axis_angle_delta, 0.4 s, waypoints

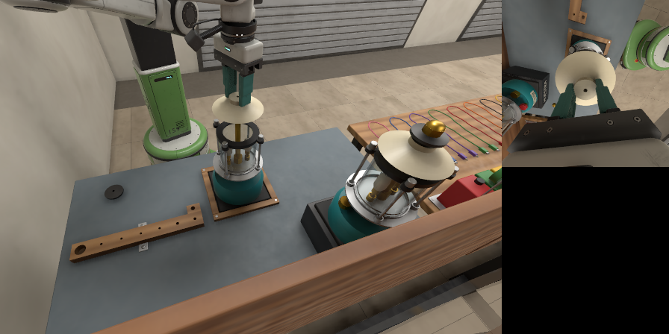R 700 -10 350, 0 0 -100, -99 -17 0, 38. Base. Camera 1107 -257 637, -54 39 -75, 55 83 4

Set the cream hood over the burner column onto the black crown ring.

position: 0.0 0.0 -2.7; rotation: 0.40 -0.40 0.82 0.1; gripper: 3.3
base: 0.0 0.0 0.0
